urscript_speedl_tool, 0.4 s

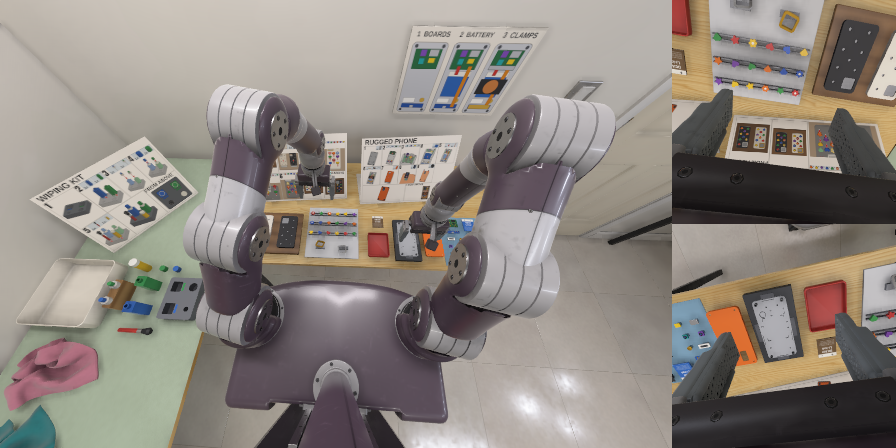R 262 657 313, 0 100 0, -100 0 6, 94. L -68 625 461, 0 100 0, -100 0 6, 94. Base. Camera 1707, 0 88 48, 100 0 0

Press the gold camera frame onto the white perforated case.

speedl(in_tool([0.000, 0.000, 0.000, 0.00, 0.00, 0.00]), a=5) # right
rq_move(0) # right
speedl(in_tool([0.000, 0.001, 0.000, 0.00, 0.00, 0.00]), a=5) # left
rq_move(0) # left
set_base([0.051, -0.184, 0.076])
